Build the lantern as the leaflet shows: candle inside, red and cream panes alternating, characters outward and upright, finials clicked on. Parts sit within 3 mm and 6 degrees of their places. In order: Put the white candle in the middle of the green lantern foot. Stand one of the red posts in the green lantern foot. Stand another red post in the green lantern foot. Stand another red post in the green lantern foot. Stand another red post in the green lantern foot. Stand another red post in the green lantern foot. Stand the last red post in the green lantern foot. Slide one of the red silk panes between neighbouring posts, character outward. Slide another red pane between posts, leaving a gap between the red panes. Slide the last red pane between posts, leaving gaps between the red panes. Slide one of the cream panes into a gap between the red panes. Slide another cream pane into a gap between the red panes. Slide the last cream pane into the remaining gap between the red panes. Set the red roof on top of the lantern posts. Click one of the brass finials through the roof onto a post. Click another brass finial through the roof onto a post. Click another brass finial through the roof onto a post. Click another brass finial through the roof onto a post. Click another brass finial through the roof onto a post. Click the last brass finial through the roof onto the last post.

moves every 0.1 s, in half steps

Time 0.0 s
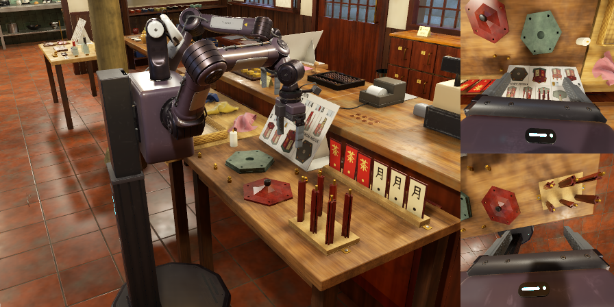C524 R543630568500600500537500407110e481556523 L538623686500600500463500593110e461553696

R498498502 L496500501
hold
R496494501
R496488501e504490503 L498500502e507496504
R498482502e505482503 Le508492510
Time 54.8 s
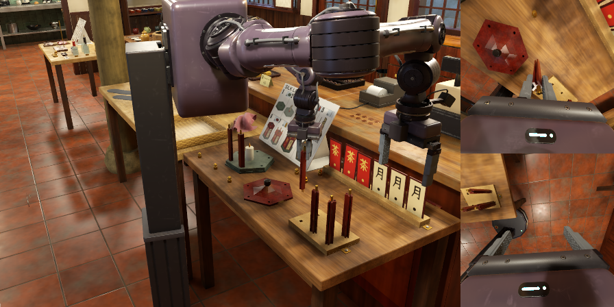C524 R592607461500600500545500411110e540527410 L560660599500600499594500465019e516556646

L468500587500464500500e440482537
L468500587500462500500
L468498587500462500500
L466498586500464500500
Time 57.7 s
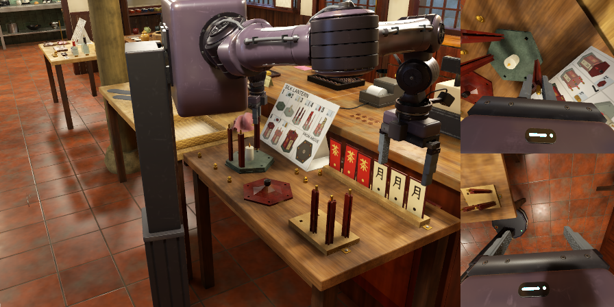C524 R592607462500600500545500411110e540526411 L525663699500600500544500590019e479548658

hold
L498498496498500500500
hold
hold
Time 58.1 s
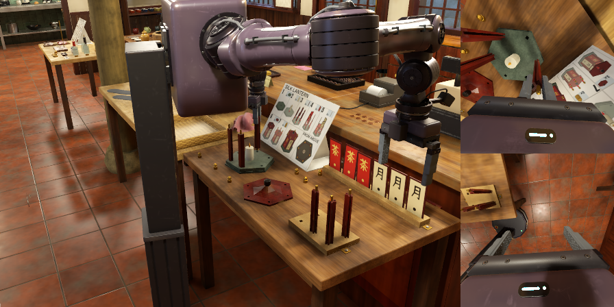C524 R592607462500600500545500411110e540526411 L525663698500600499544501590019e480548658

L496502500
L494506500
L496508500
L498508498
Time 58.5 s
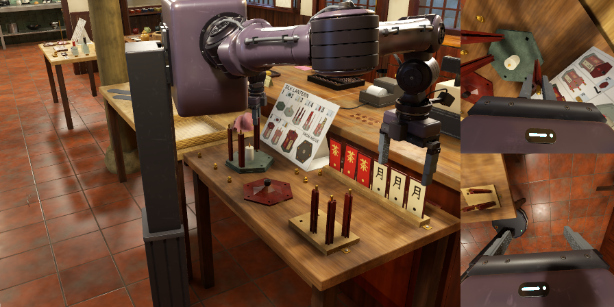C524 R592607462500600500545500411110e540526411 L524664699500600499544501590019e480549658

L498508498
L498510498
L498512498
L498510498
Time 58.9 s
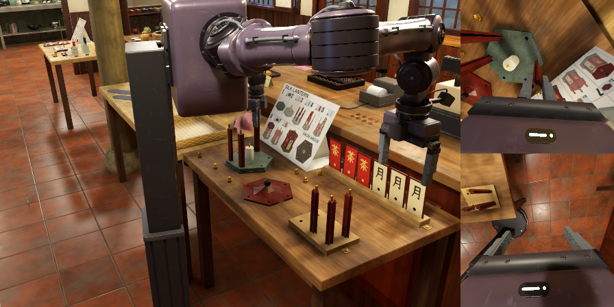C524 R592607462500600500545500411110e540526411 L525667699500600499544501590019e482551658

L498506498
hold
hold
hold
L498502498500500500517
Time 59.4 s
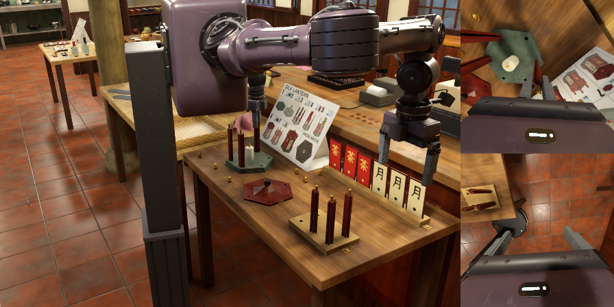C524 R592607461500600500545500411110e540526411 L525668699500600499544500590019e482551658

hold
hold
hold
L498498500
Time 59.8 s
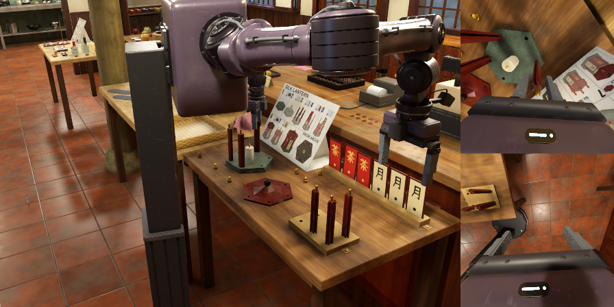C524 R592607462500600500545500411110e540526411 L525669699500600499544501590036e482551658

hold
L498492498
L498472496
L498450496
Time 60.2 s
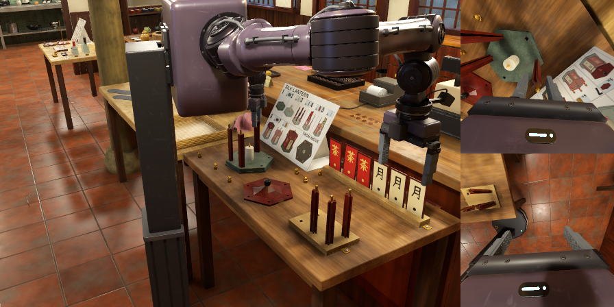C524 R592607462500600500545500411110e540526411 L525664699500600499544500590036e481550658

L498432496
L500426490
L506436468500504500500
L511452444500506500500
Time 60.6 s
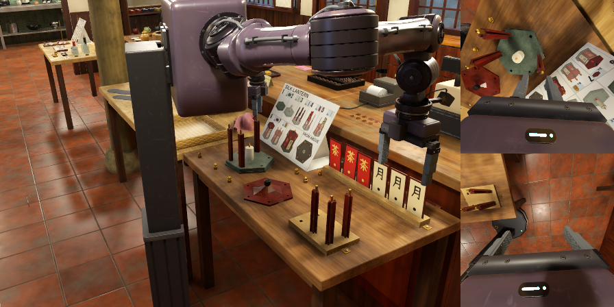C524 R592607462500600500545500411110e540526411 L525650694501600500545500589036e472544658

L516470423500508500500
L521488405500510500500
L523498397500512500500
L523500397500512500500
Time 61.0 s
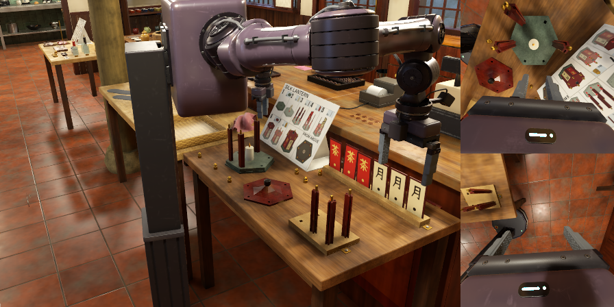C524 R592607462500600500545500411110e540526411 L531648673501600500552499585036e467542658

L521502397498512500500
L521502397498512500500
L521502397500512500500
L521502397500512500500
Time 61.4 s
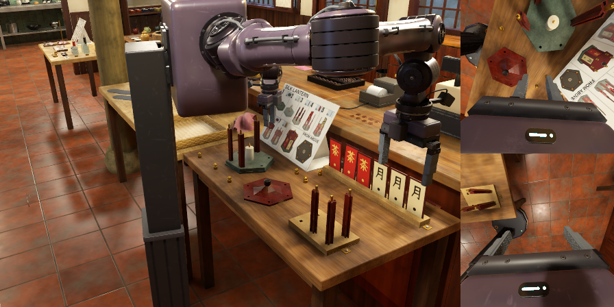C524 R592607461500600500545500411110e540526411 L536649650501600500560500580036e470543658

L521502395498512500500
L521502397498510500500e554512501
L521502399500510500500
L523502399500512500500
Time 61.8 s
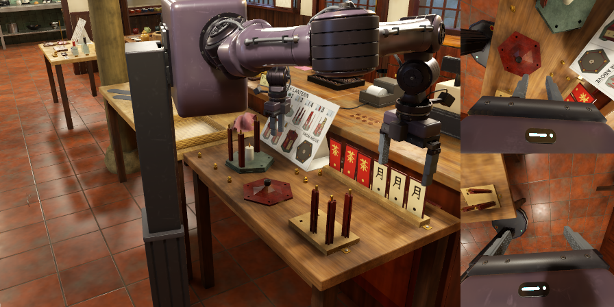C524 R592607461500600500545500411110e540526411 L541649627500600500567500575036e480546658

L521504397500512500500
L521502399500512500500
L521502397500512500500
L521502399500512500500e590522470
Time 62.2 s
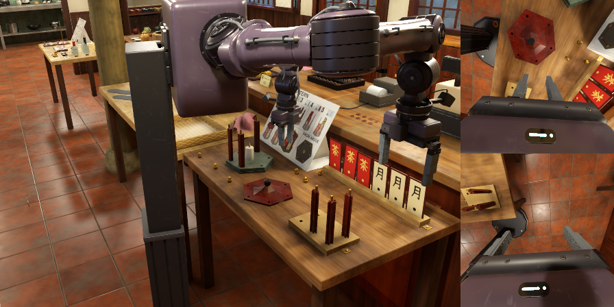C524 R592607461500600500545500411110e540526411 L546650604500600500573500568036e497552655

L521502399500512500500
L521502399500512500500
L521502399498512500500
L521502397498512500500e589510438
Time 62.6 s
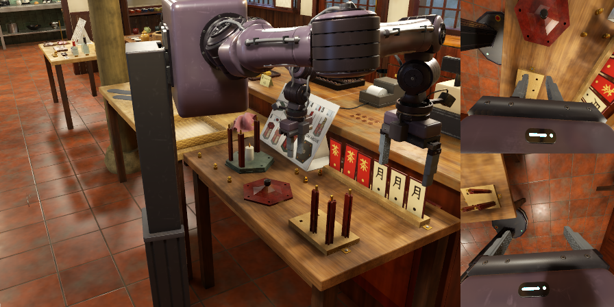C524 R592607461500600500545500411110e540526411 L552651581500600499579500561036e516557645

L521502399500510500500e596494427
L521500399500510500500e592484416
L521500401500512500500e576494414
L521502403500512500500e562504413
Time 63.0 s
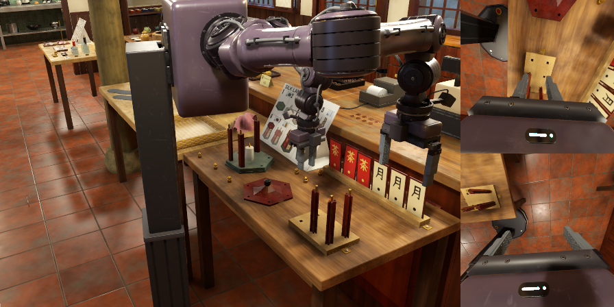C524 R592607461500600500545500411110e540526411 L557651559500600500584500554036e536556627

L517502409498510500500e554494413
L516500421498510498500e544488420
L513500439500508498500
L508500458500506500500
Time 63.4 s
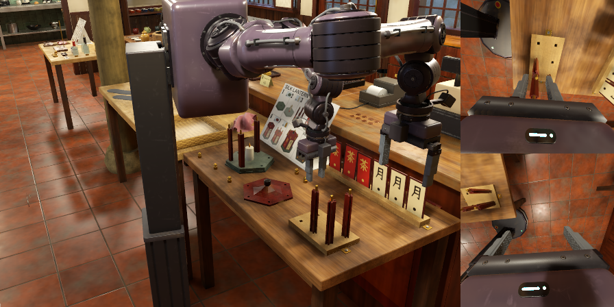C524 R592607461500600500545500411110e540527411 L561652542500600500588500548036e546555610

L501498478
hold
hold
hold
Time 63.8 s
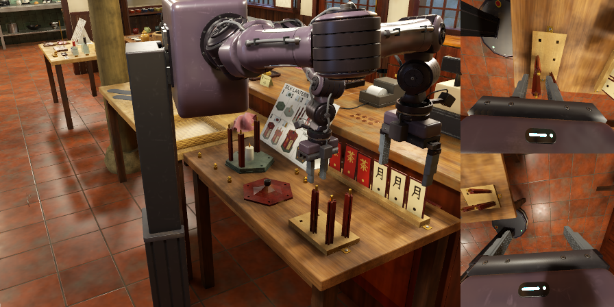C524 R592607461500600500545500411110e540526411 L561652540500600500588500547036e547555607

L498500502
hold
L498500502
L498500506
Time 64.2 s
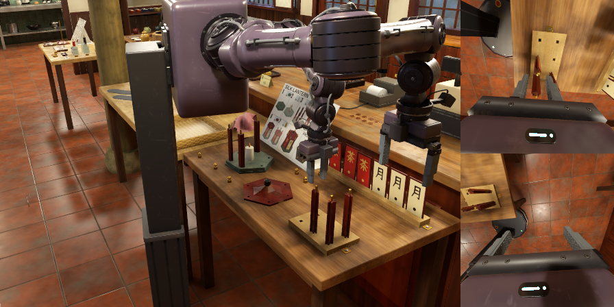C524 R592607461500600500545500411110e540526411 L561652540500600500588500547036e547555607

hold
hold
hold
hold
L496520500
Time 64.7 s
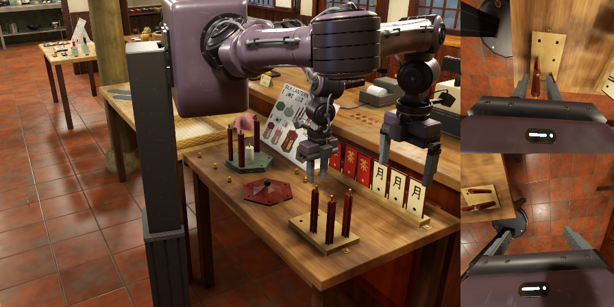C524 R592607461500600500545500411110e540526411 L561652541500600500588500547036e547555608

L496542500
L496554502
L498556502
L498548500
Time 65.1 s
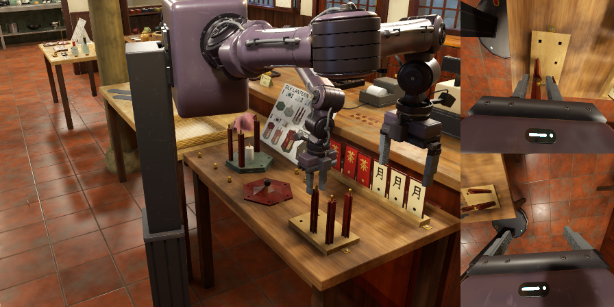C524 R592607461500600500545500411110e540526411 L561664541500600500588500547036e546562605

L498536500
L496520502
hold
L498498502
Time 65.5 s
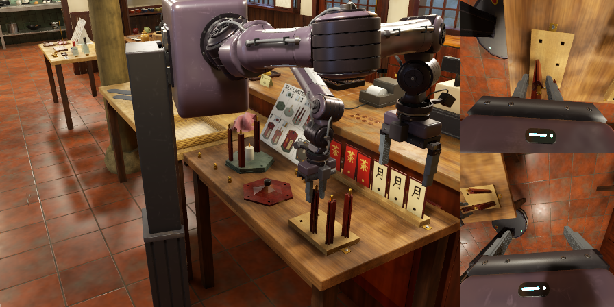C524 R592607461500600500545500411110e540526411 L561669541500600500588500547036e545564604

L500498502500502498473
L498498502
L496498502500500500500
hold
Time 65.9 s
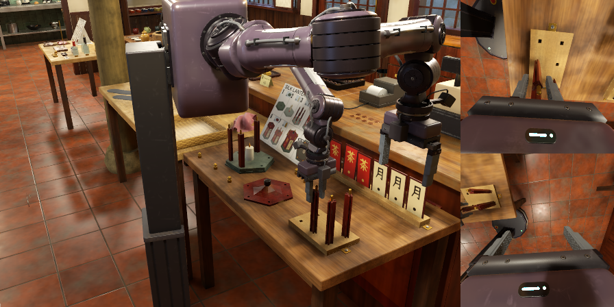C524 R592607461500600500545500411110e540526411 L561669541500600500588500547036e545564604

hold
hold
hold
hold
L498496502
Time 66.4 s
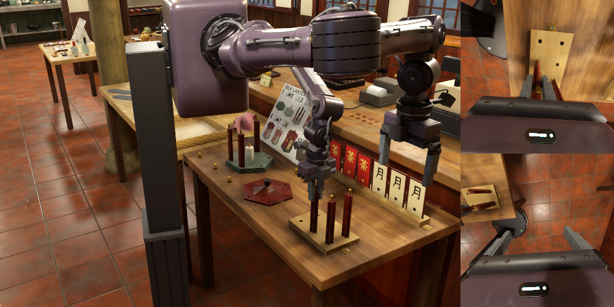C524 R592607461500600500545500411110e540526411 L561669541500600500588500547019e545564604

L498486502
L498474500e506482502
L498472500e506480502
L498476502
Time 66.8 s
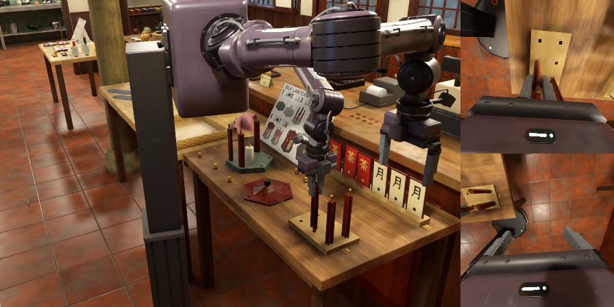C524 R592607461500600500545500411110e540526411 L561664541500600500588500547019e546561605

L498486502
hold
L498498502
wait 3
L493496526500502500500
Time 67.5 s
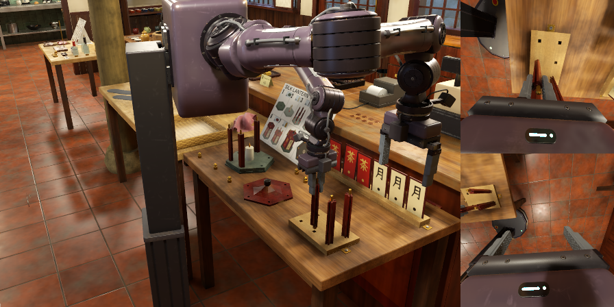C524 R592607461500600500545500411110e540526411 L561663541500600500588500547019e546561605

L487492551500504500500
L484492575498506500500
L481492591498508500500
L481492599500508500500e464472576
